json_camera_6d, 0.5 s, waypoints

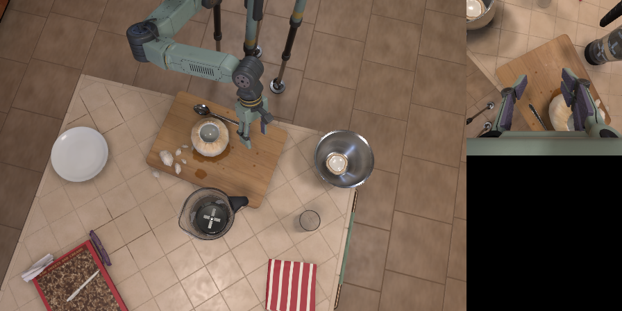R 68 -63 1212, 12 63 77, -78 53 -32, 63. Camera 1335, 0 -23 -97
{"arm": {"position": [0.068, -0.063, 1.212], "rotation": [0.612, 0.563, -0.555, -0.782, 0.534, -0.321], "gripper": 0.063}}

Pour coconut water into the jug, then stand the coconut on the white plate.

{"arm": {"position": [-0.052, -0.082, 1.214], "rotation": [0.635, 0.543, -0.550, -0.769, 0.510, -0.385], "gripper": 0.054}}
